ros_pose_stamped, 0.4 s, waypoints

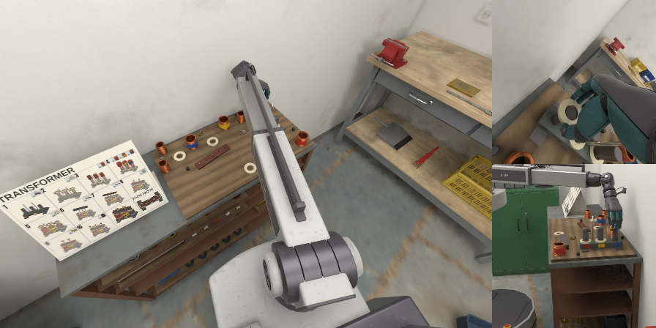R 863 -198 131, 0 -1 -100, 35 -94 1, 52, tips 15 14 122, 21 80 123, 4 81 124, -12 75 119, -27 76 107. Base. Camera 23 148 837, 54 -18 -82, -32 -95 0
pose: {position: {x: 0.8634, y: -0.1982, z: 0.1305}, orientation: {x: 0.984, y: 0.177, z: 0.001, w: 0.004}}
gripper: {position: 0.0516}
thumb: {thumb_x: 0.0152, thumb_y: 0.0143, thumb_z: 0.1221}
index: {index_x: 0.0213, index_y: 0.0805, index_z: 0.1230}
middle: {middle_x: 0.0043, middle_y: 0.0812, middle_z: 0.1236}
ring: {ring_x: -0.0123, ring_y: 0.0745, ring_z: 0.1192}
little: {little_x: -0.0273, little_y: 0.0759, little_z: 0.1073}
base: {forward: 0.0000, left: 0.0000, turn_left: 0.000}

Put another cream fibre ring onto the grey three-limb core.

pose: {position: {x: 0.8634, y: -0.1982, z: 0.1085}, orientation: {x: 0.985, y: 0.173, z: 0.001, w: 0.000}}
gripper: {position: 0.0368}
thumb: {thumb_x: 0.0150, thumb_y: 0.0168, thumb_z: 0.1213}
index: {index_x: 0.0211, index_y: 0.0782, index_z: 0.1230}
middle: {middle_x: 0.0045, middle_y: 0.0784, middle_z: 0.1233}
ring: {ring_x: -0.0123, ring_y: 0.0749, ring_z: 0.1192}
little: {little_x: -0.0272, little_y: 0.0767, little_z: 0.1077}
base: {forward: 0.0002, left: 0.0002, turn_left: 0.000}
